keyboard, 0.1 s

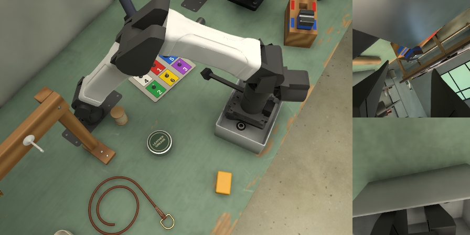R 110 682 343, 0 100 2, 47 -2 89, 25. L 255 558 717, 58 65 -49, 80 -56 21, 75. Camera 701, -5 90 44, 100 6 0

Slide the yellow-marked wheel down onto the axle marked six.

R> d2 r10 x2
